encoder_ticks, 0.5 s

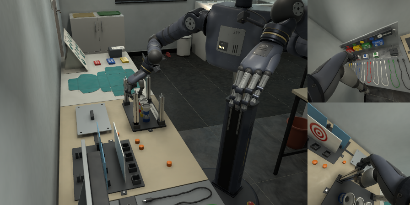R joints -8 60 -16 136 16 -85 75, 391 -335 1003, 1 -1 -100, 88 -48 1, 18, tips 15 32 124, 24 64 125, 6 64 125, -10 42 56, -22 42 51. L joints 99 58 -72 92 75 -84 33, 599 330 1325, 0 0 -100, -100 0 0, 96, tips 15 12 123, 21 -106 124, 4 -106 125, -13 -107 122, -28 -104 102. Torso joints 850. Base. Camera 1203 595 1638, -63 -62 -48, -70 71 1
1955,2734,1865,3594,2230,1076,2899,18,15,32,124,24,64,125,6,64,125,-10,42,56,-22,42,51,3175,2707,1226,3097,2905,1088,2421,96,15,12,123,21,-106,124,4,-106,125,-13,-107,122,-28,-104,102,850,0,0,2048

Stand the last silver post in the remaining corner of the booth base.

1935,2703,1829,3546,2164,1130,2898,3,18,56,114,22,50,120,6,52,120,-11,41,57,-22,42,51,3175,2704,1225,3094,2904,1088,2421,96,15,12,123,21,-106,124,4,-106,125,-13,-107,122,-28,-104,102,850,0,0,2048
